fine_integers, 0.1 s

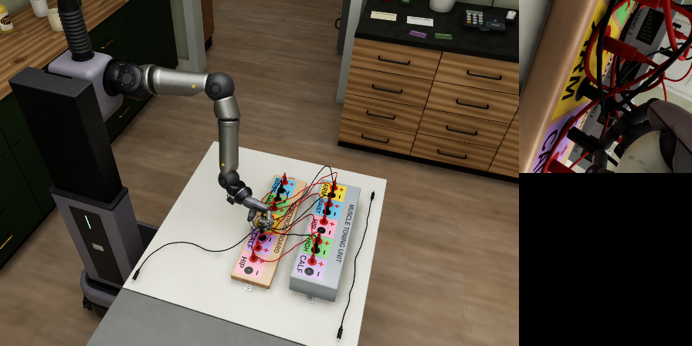R -107 -656 61, -79 -36 -50, 41 -91 0, 0, tips 15 31 90, 16 46 91, 5 37 61, -9 34 55. Base. Camera -954 -944 1185, 68 24 -69, 34 -94 1
-10739,-65590,6147,24945,5321,-14418,0,1480,3088,8959,1578,4622,9111,491,3655,6142,-865,3375,5462,0,0,0

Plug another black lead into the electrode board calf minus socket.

-10686,-65629,5662,24958,5325,-14414,8,1607,4170,8453,1727,3627,8518,515,3662,5820,-835,3377,5237,21,0,-2
